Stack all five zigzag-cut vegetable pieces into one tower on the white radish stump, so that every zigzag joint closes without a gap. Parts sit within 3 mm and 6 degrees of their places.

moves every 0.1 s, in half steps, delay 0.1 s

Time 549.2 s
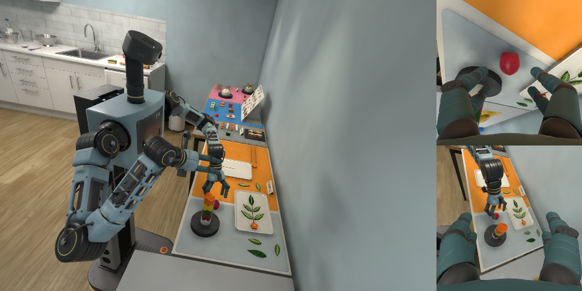C531 R503615415550560562586467462112t519434631i519566631m481566631r481434631e433636347 L527687456515593466591500542065t519541631i519459632m481460631r481541631e503637549

hold
hold
hold
L500498498
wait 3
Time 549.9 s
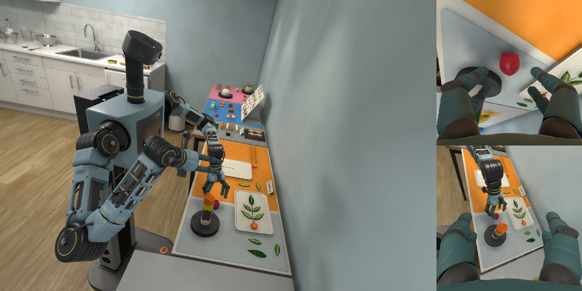C531 R503615415550560562586467462112t519434631i519566631m481566631r481434631e433636347 L527687455516593466591500542065t519541631i519459632m481460631r481541631e503637549

hold
L498512500t500488500i500511500m500511500r500488500
L498528500
L498544500t500488500i500511500m500512500r500488500
L498552500t500488500i500513499m500512499r500488500
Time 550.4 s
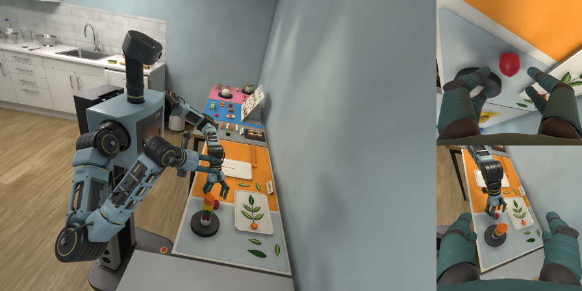C531 R503615415550560562586467462112t519434631i519566631m481566631r481434631e433636347 L527689455516593466591500542051t519533631i519466632m481466632r481534631e503638548

L498548502t500498500i500504499m500504499r500497499
L498538502t500496500i500507499m500506499r500494499
L498524502t500496500i500505500m500505500r500495500
Lr500496500
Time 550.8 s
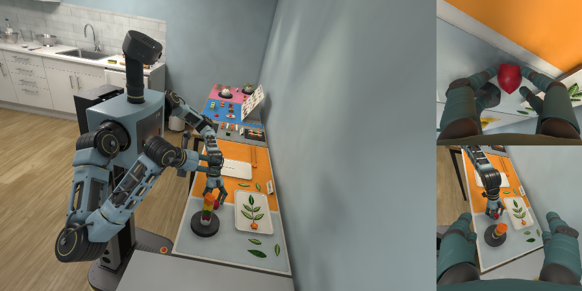C531 R503615415550560562586467462112t519434631i519566631m481566631r481434631e433636347 L527697455515593466591500542035t519525631i519475631m481474631r481525631e501640548

Lt500499500i500501500m500501500r500499500
L498500500t500498499i500504499m500504499r500496499
hold
Lt500496499i500505499m500505499r500495499
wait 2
L498478500t500498500
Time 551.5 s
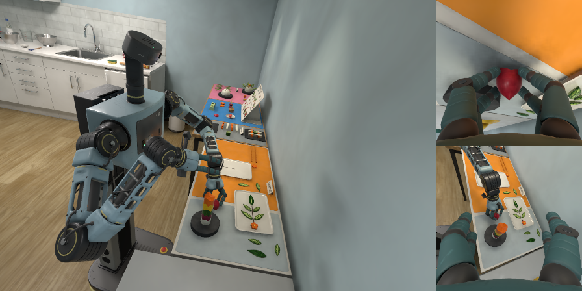C531 R503615415550560562586467462112t519434631i519566631m481566631r481434631e433636347 L527698455516593466591500542026t519521631i519479631m481479631r481522631e501640548

L498452500
L498416498500498500500
L497390494500496500500
L494370489500494502500
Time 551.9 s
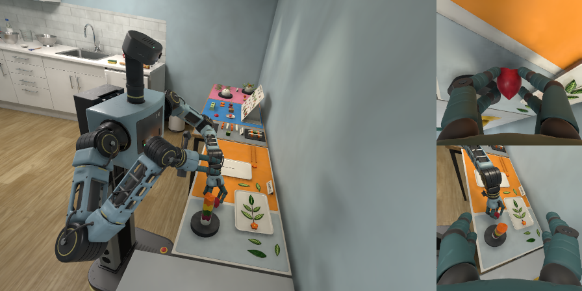C531 R503615415550560562586467462112t519434631i519566631m481566631r481434631e433636347 L527692455516593466591500542025t519520631i519479631m481479631r481522631e502639548

L489362481502492502500
L485360468502492502500
L479364452502492502500
L473372435500492502500
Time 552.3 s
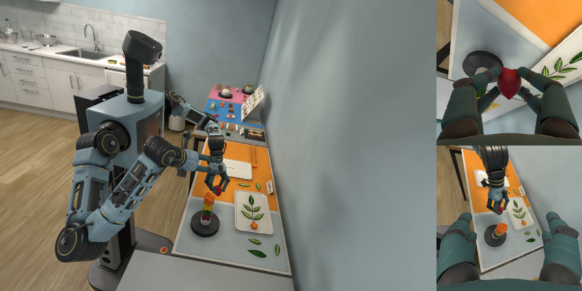C531 R503615415551560562586467462112t519434631i519566631m481566631r481434631e433636347 L526670452516593467589500546024t519520631i519480631m481479631r481521631e508634544

L467384420500492502500r500496499
L460408405500492502500
L455434397
L461468409500496500500
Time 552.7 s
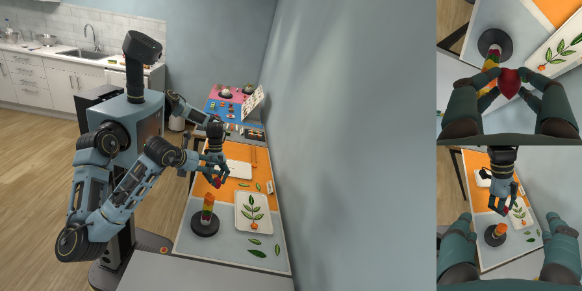C531 R503615415551560562586467462112t519434631i519566631m481566631r481434631e433636347 L522651440517593469587501550024t519520631i519480631m481479631r481521631e516629527

L468492430500496500500
L480504460
L490504483
hold
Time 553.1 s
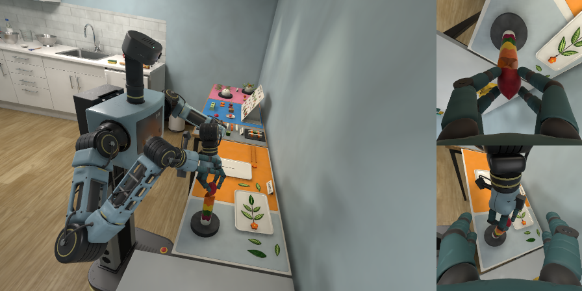C531 R503615414551560562586467462112t519434631i519566631m481566631r481434631e433636347 L517647427517594470586501552024t519520631i519480631m481479631r481521631e517626512

Lr500496499
hold
hold
hold
hold
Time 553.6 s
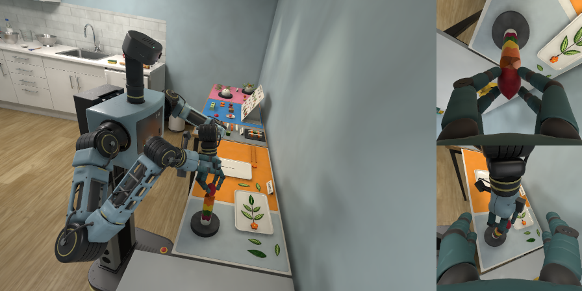C531 R503615414551560562586467462112t519434631i519566631m481566631r481434631e433636347 L516648426517594469585501552023t519520631i519480631m481479631r481521631e517626512

hold
L499500504
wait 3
L501512504
L501526504
L501536504
L499536504
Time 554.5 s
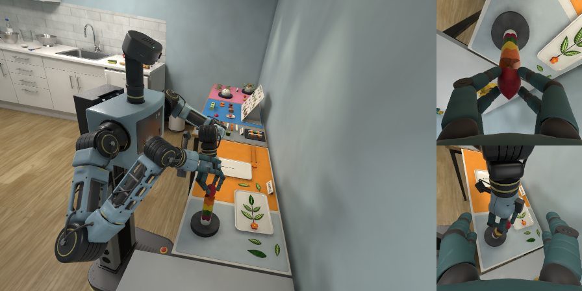C531 R503615414551560562586467462112t519434631i519566631m481566631r481434631e433636347 L516650426517594470585501552023t519520631i519480631m481479631r481521631e517627512

L499530504502498498500
L498522502
hold
L498506502500500500500
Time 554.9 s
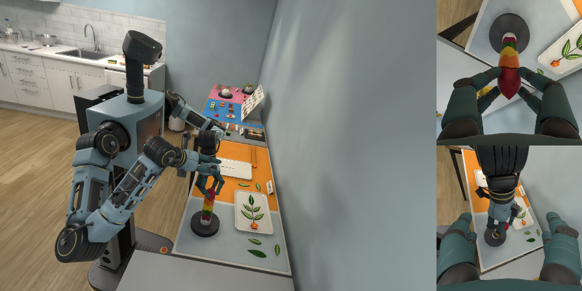C531 R503615414550560562586467462112t519434631i519566631m481566631r481434631e433636347 L517655426518594470585500553023t519520631i519480631m481479631r481521631e516629514

L498502502
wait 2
L498500502i500501500m500502500r500498500
L498498502t500501500i500501500m500499500r500501500
L498494502t500502500i500498500m500498500r500502500
